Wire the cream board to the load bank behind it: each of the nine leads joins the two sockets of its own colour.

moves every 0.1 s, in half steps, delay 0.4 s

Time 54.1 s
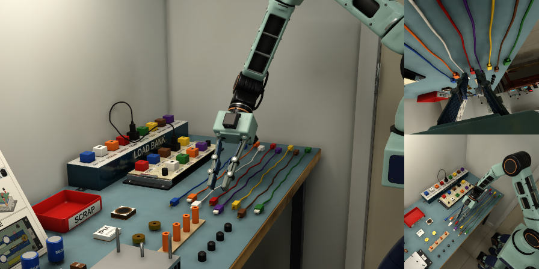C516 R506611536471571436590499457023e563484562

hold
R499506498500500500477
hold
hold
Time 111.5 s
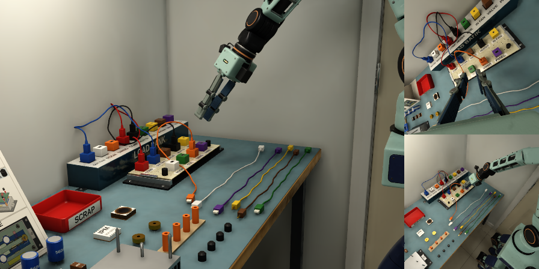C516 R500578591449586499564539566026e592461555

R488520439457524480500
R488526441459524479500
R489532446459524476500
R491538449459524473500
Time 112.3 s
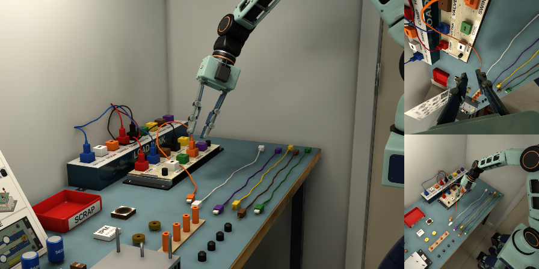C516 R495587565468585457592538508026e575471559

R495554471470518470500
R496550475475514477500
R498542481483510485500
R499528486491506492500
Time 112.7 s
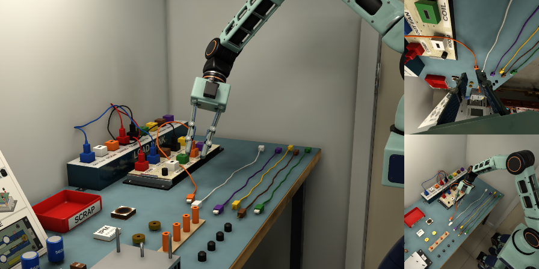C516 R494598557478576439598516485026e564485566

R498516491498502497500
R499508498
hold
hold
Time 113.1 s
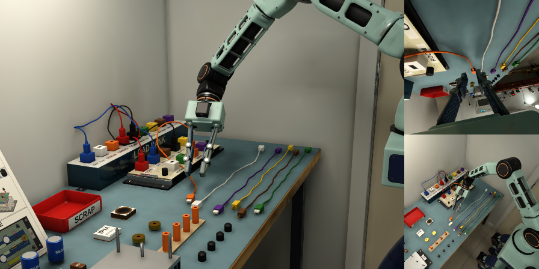C516 R493607552483569430597500476026e558496569

hold
hold
R499500488
R496502478500498500500
R493506465502496499500
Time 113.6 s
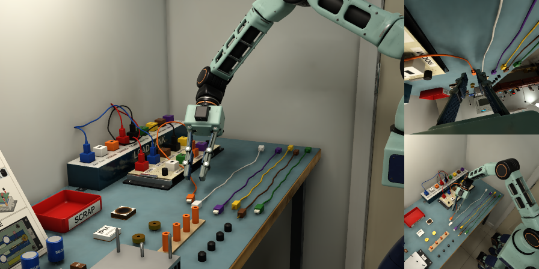C516 R493608552483569430597499476026e558497569

R493512458502494499500
R493520455503494500500
R494528459503496500500
R495526471
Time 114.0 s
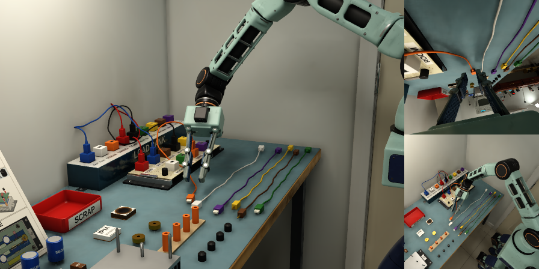C516 R492609547484570430597499477026e557497567

R497522482
R500514493
hold
R500504500500500500490
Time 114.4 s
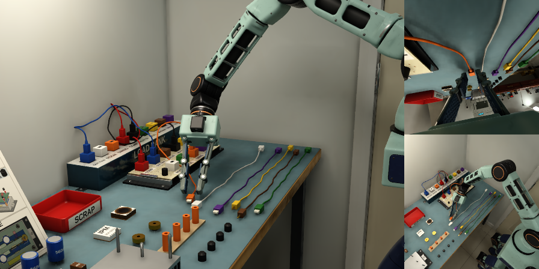C516 R491614539486571431598499480026e554498565

R500504500499500498490
R500504500499500498490
R503504498502500499483
hold
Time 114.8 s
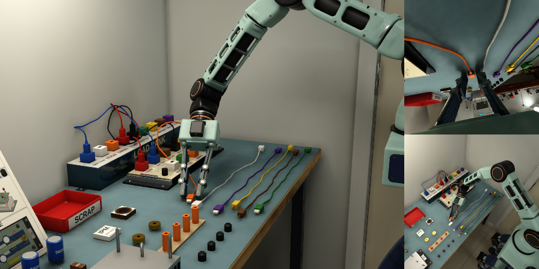C516 R490615538486571431598500480021e553499565

hold
R502504499499498498500
hold
hold
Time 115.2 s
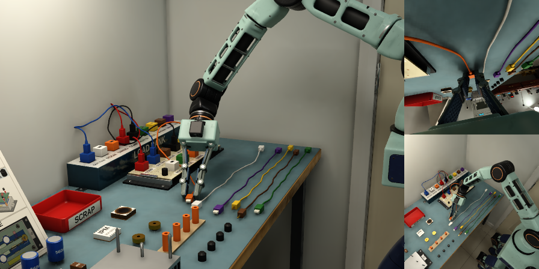C516 R490615538486571431598500480016e553499564

hold
R500482503504498502500
R498456507509496508500
R493424513517490519500
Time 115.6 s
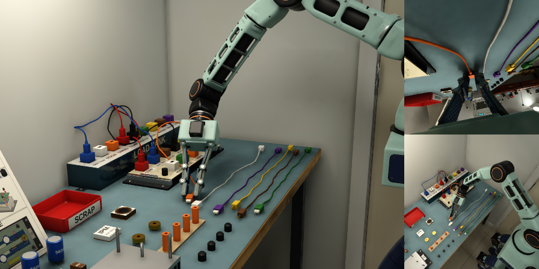C516 R490615538486571430598500480016e553499565

R489408521526484528500
R481398527534480532500
R473400531538478534500
R464404538540476532500
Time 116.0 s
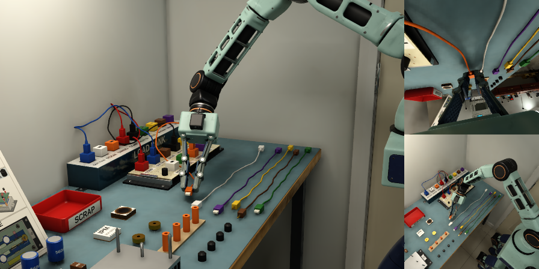C516 R489606540483574435598508484016e557490562

R457410546539474531500
R451420551540476530500
R443430557542476528500
R435440560545474526500
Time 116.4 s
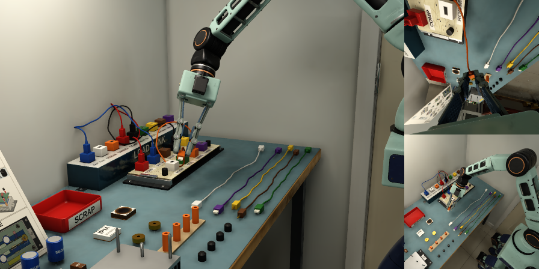C516 R484584547472585455594534506016e568472552

R430454564545476523500
R427466566545476523500
R425476570547476522500
R422488570547476519500
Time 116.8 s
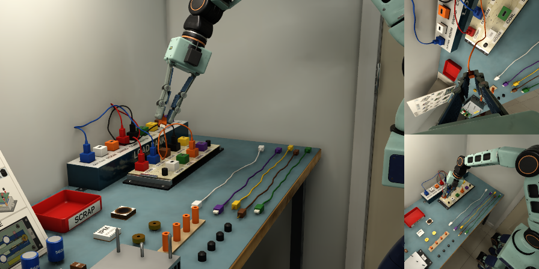C516 R472568559461589476581546537016e571467546

R422502570549476518500
R426524567551478517500
R431548561551478514500
R445574547551480511500
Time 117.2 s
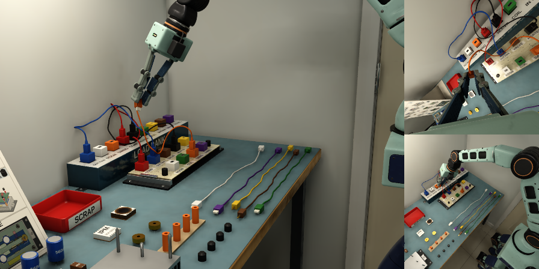C516 R455563574450587498564538566016e566470544

R464590532547482509500
R481584515535488506500
R492570506521494504500
R500548503510498503500
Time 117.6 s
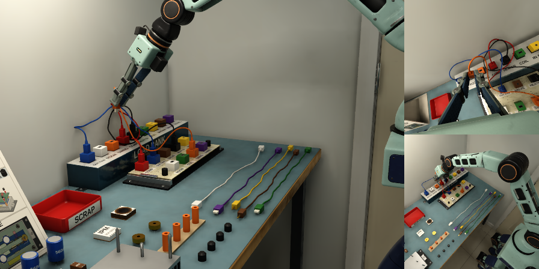C516 R440572587441578520548514586016e556479544

R501528502
R503512500
R502504499
hold
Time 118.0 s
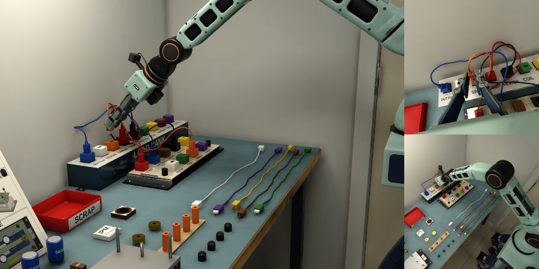C516 R437586589436571530542500591016e548486539

hold
hold
R500504500
R501508502502500499500
R500510503
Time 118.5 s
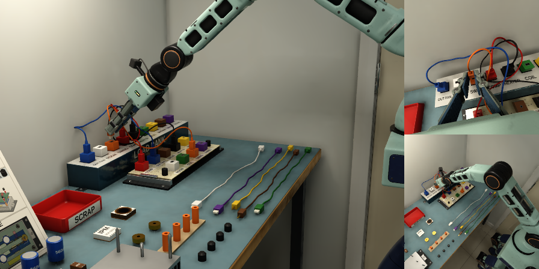C516 R438588589436571530542500591016e547487539

R500510503
R501510502
R500510500
R500510500
R502514499499498498500
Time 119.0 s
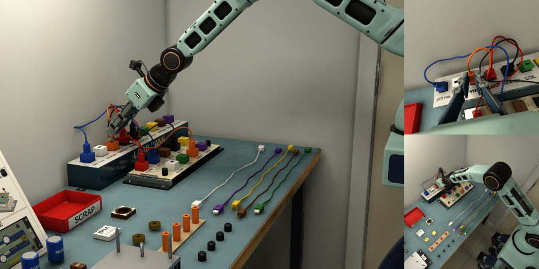C516 R438590590437571530542499591016e547488539

R502518499
R502522499499500496500
R503524500
R504528499498500494500
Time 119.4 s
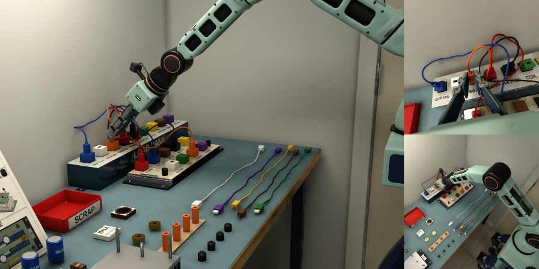C516 R438591590436571530542499591016e546489540

R504532499495500494500
R504536499
R506532498497500492500
R506538498
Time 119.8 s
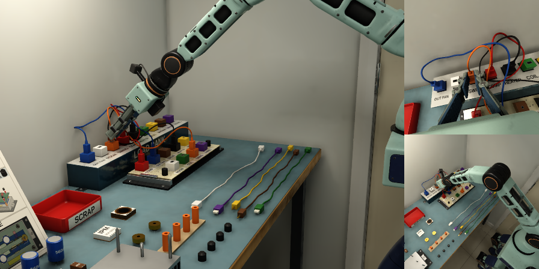C516 R438592590436571530542499591016e546489540

R508542497
R496506501500500500500
hold
hold
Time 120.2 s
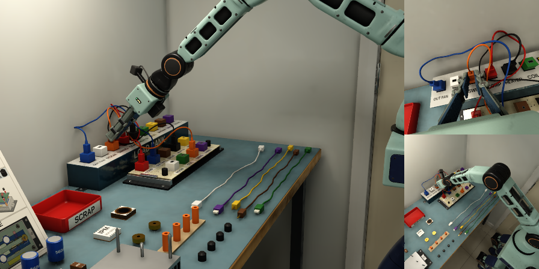C516 R438593590436571530542500591016e546490541

hold
hold
hold
R496502501
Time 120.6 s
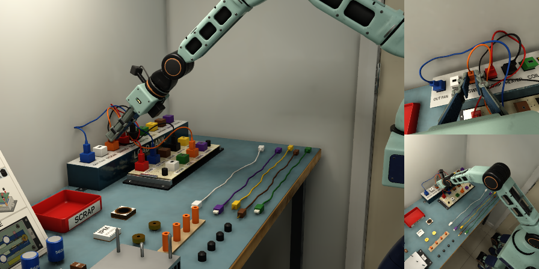C516 R438593590436571530542500591016e546490541

R494498502501500502500
hold
hold
R500502500500500500500
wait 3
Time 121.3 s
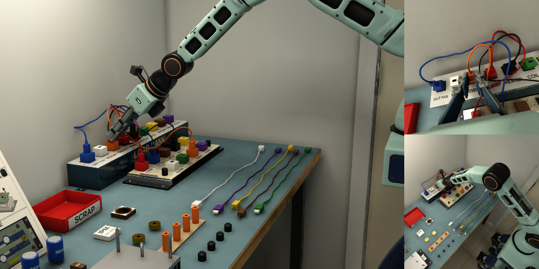C516 R438593590436571530542499591016e546489540

R498500501500500500510
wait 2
R500500500
hold
R508486497
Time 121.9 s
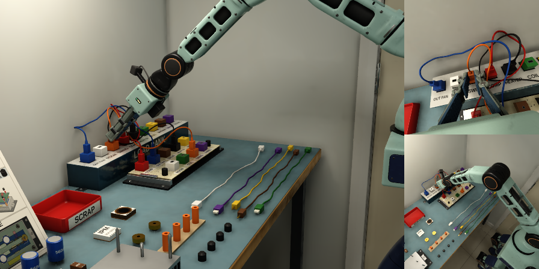C516 R438593590436571530542499591021e546489540

R518466491498500501500
R529440485487506503500
R539428482472512499500
R545432476460518498500
